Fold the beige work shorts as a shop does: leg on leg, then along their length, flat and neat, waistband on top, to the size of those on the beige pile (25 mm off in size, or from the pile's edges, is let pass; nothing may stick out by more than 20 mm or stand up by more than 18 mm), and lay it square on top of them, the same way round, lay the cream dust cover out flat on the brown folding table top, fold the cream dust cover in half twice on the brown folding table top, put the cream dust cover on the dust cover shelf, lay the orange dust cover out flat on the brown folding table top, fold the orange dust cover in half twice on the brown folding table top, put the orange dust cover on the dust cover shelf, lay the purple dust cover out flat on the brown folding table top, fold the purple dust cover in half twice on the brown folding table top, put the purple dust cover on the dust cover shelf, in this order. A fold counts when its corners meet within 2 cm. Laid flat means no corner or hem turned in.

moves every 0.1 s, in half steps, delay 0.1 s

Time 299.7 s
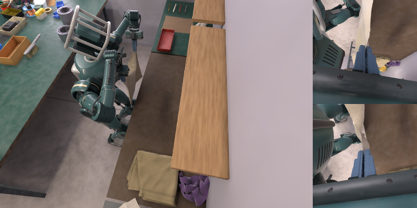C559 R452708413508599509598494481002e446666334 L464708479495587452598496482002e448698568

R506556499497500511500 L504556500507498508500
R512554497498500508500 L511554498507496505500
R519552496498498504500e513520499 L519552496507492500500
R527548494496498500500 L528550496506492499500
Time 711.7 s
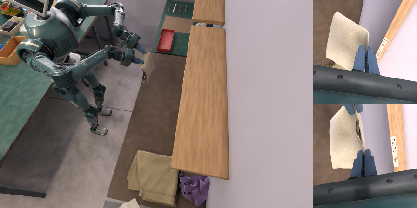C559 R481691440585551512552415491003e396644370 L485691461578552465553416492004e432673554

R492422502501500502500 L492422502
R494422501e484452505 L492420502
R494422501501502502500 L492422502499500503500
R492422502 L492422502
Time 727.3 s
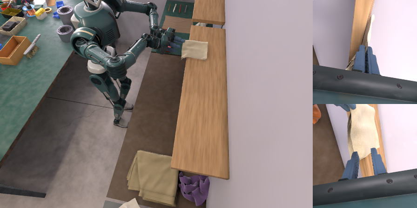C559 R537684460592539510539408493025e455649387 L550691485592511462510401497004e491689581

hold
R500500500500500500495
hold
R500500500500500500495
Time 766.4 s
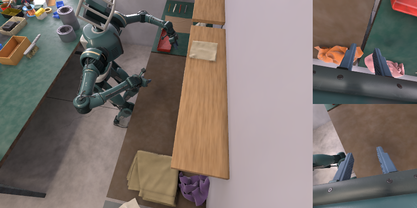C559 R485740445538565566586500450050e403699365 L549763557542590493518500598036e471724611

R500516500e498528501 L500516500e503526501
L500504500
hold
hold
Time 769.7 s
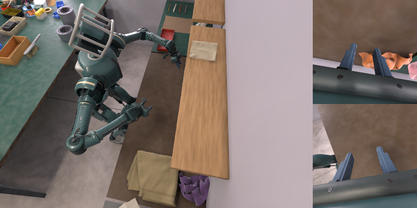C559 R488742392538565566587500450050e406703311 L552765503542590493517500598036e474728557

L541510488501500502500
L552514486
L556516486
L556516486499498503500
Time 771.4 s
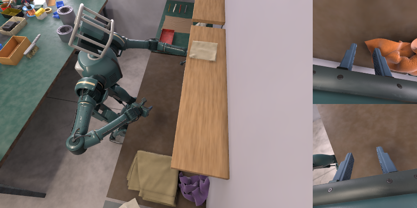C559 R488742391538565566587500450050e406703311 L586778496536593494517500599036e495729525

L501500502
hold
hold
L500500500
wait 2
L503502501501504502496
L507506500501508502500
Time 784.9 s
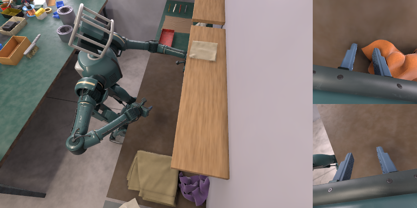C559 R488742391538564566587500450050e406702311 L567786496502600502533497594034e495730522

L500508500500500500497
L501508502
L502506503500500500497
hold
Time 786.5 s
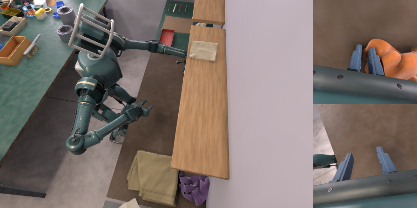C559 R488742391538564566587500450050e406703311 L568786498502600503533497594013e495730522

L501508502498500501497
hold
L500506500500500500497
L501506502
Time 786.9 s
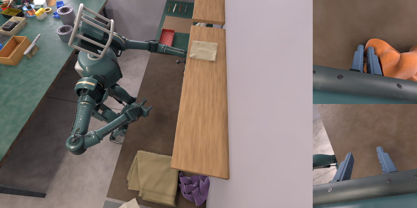C559 R488742391538564566587500450050e406703311 L568786498502600502533497594003e496730522

L501506502500502500497
hold
L499508503
L500506504500500500506
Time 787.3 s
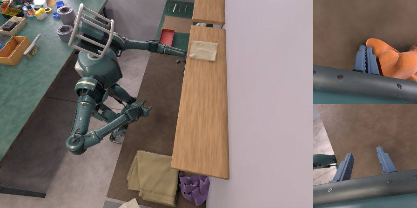C559 R488742391538564566587500450050e406703311 L568786499502600502534497594002e496730522

hold
L501508506
hold
hold
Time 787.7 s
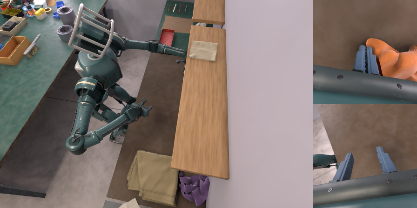C559 R488742391538564566587500450050e406703311 L568786499502600502534497594002e496730522

L500506504
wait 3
R502500503 L496502500495500496500
R501500506502500499500 L487494498492498491500
R500498512503500498500 L472478495489498485500
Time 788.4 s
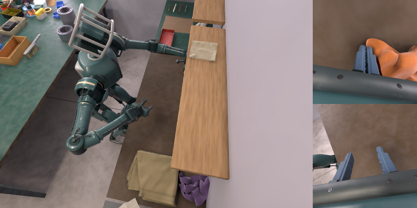C559 R488742392538564567587500450050e406702311 L567785499506600500533499594002e493731526

R501498513505500497500 L459462494487498485500
R502498515505498497500 L453456495485498486500
R502498515505498497500 L453456495486496487500
R503496512 L453454495489496488500
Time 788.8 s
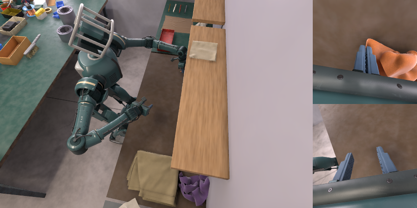C559 R488742395539561569587500451050e408702311 L558776497518598490531504595002e484734542

R501498513503500498500 L453454495490498490500
R502498515505498497500 L453454495490498490500
R502498515 L457452493490496490500
R504496514505500497500 L458448492487496494500
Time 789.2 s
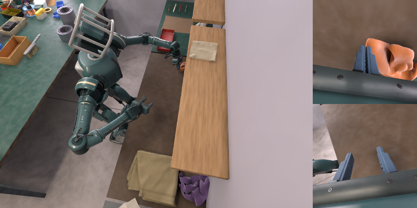C559 R489741398539558571587500451050e410702311 L547766496527595484530508595002e477733552

R503496517507500496500 L459446494486494496500
R503498517505500497500 L458446492487492498500
R503498517505498497500 L460444491490492499500
R503498517505498497500 L463442489490494499500
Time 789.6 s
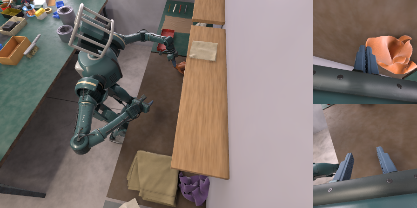C559 R489741402540554574588500452050e412702312 L538754494530592477525516596002e473730557

R503498517505500497500 L466442490490494499500e491478517
R504496519505500497500 L466442490490494499500
R504496519505500497500 L466442490490494499500
R504496519505500497500 L468442489490494499500
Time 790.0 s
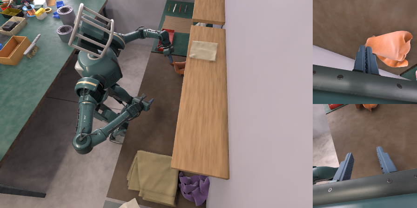C559 R490740406541550576588500452050e415701312 L531741492533590471521523595002e472726560

R502498520505498497500 L470440488489494497500
R502498520 L472440488489494497500
R504496519503500498500 L475438489490494499500
R505494520505500497500 L477438488491492501500
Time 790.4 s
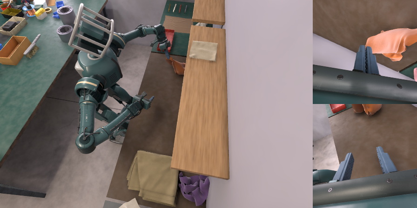C559 R491739410542547578588500453050e418701312 L525727489536587466517530594002e472722561

R503496521507498496500 L477438488491492501500
R504496523507498496500 L480436489490492499500
R504496523505500497500 L480436489491490501500
R504496523506500499500e524488505 L480436489491490501500e517460493
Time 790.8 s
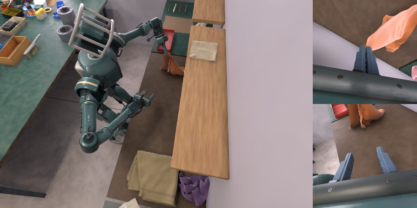C559 R491738415542542580589500454050e423700313 L520714487539584463510536593002e477718558

R504496523505498497500 L481436488493490500500e506446503
R504496523505498497500 L482436489491490501500e506446499
R504496523505498497500 L485434490491490501500
R504496523505500497500 L485436490491490501500
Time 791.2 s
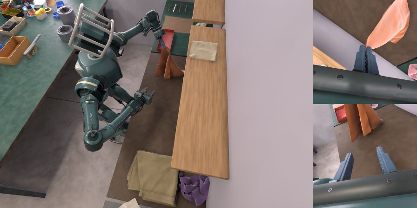C559 R492737420542538583589501455050e428698315 L516699484542582461503542591002e479707557

R505494525505500497500 L487436489491490501500e499444498
R505494525505498497500 L490434490493490500500e494436501
R504496523505498497500 L488432491493490500500e497442495
R505496520 L491442489494492501500e499452491
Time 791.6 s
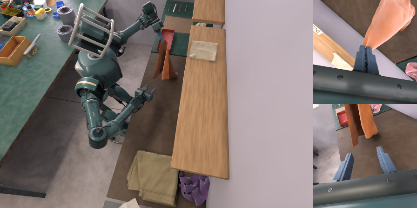C559 R493736426542534584590501456050e434695318 L513685482545580460496547588002e479695555

R505494520503500498500 L493450492494494501500e501464490
R504496514503500498500 L495462496493494500500e501474490
R502500508 L497474495e499480494
R500500504 L498486497e498486497
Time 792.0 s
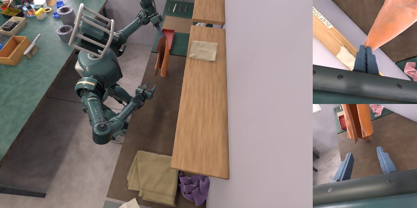C559 R494736429542532585590501456050e439689321 L512676480546578459492550586002e479688554

hold
hold
hold
hold
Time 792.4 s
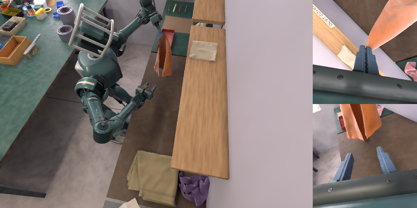C559 R494736429542532585590500456050e439689321 L512676480546578459492550586002e479688554

L500500500
hold
hold
hold
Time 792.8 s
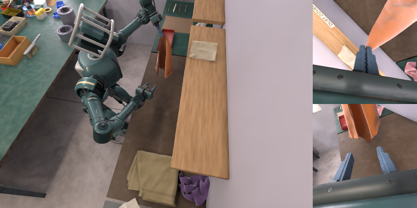C559 R494736429542532585590500456050e439689321 L512676480546578458492550586002e479688554

hold
hold
hold
hold
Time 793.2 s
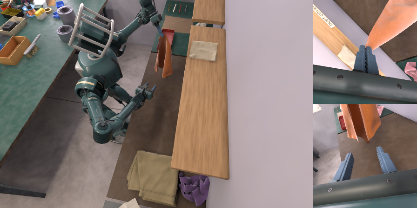C559 R494736429542532585590500456050e439689321 L512676480546578459492550586002e479688554

hold
hold
hold
hold
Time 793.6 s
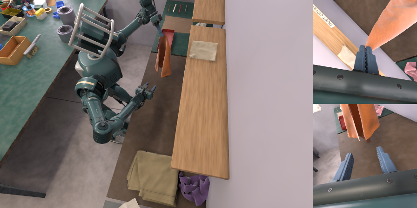C559 R494736429542532585590500456050e439689321 L512676480546578459492550586002e479688554

hold
hold
hold
hold
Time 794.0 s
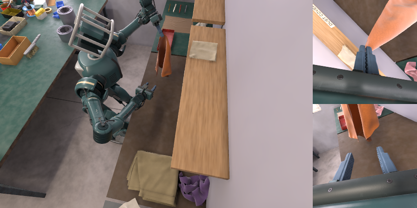C559 R494736429542532585590500456050e439689321 L512676480546578459492550586002e479688554

hold
hold
hold
hold
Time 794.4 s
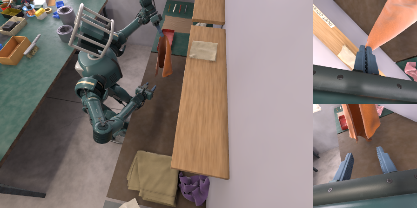C559 R494736429542532585590500456050e439689321 L512676480546578459492550586002e479688554

hold
hold
hold
hold
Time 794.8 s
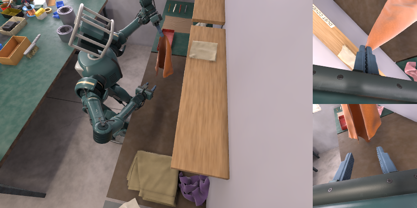C559 R494736429542532585590500456050e439689321 L512676480546578459492550586002e479688554

hold
hold
hold
hold
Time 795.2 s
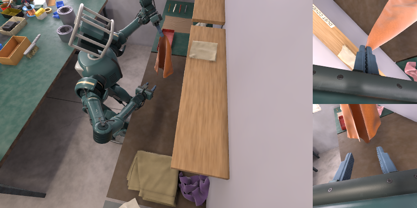C559 R494736429542532585590500456050e439689321 L512676480546578459492550586002e479688554

hold
hold
hold
hold
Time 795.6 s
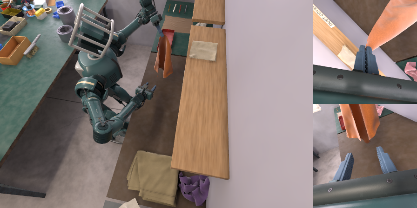C559 R494736429542532585590500456050e439689321 L512676480546578459492550586002e479688554

hold
hold
hold
hold
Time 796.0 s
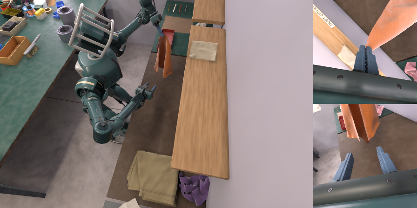C559 R494736429542532585590500456050e439689321 L512676480546578459492550586002e479688554

hold
hold
hold
hold
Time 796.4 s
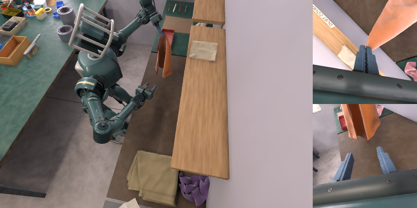C559 R494736429542532585590500456050e439689321 L512676480546578459492550586002e479688554

hold
hold
hold
hold
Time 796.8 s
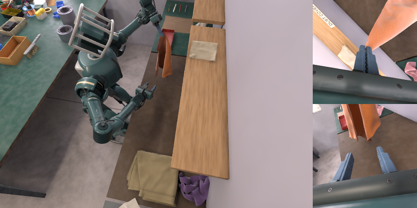C559 R494736429542532585590500456050e439689321 L512676480546578459492550586002e479688554

hold
hold
hold
hold
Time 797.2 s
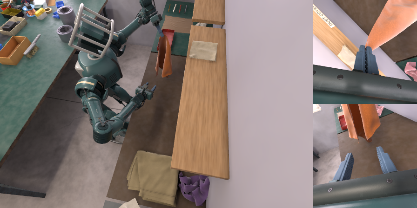C559 R494736429542532585590500456050e439689321 L512676480546578459492550586002e479688554

hold
hold
hold
hold
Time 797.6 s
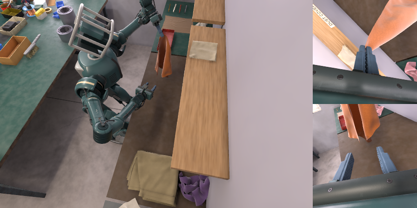C559 R494736429542532585590500456050e439689321 L512676480546578459492550586002e479688554

hold
hold
hold
hold
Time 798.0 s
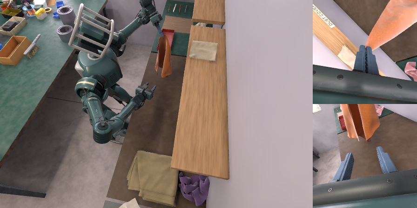C559 R494736429542532585590500456050e439689321 L512676480546578459492550586002e479688554

hold
hold
R503504510502496499490
R507510519501492497500
R512518528499488498500
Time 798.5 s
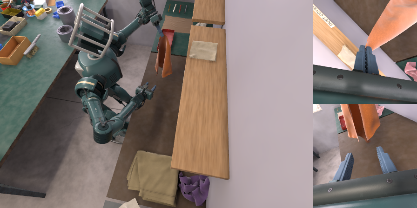C559 R494736431540531586591500458044e441693321 L512676480546578459492550586002e479688554

R512520537498486497500
R513522539500486496500
R511520542500486496500
R511520542499488498500
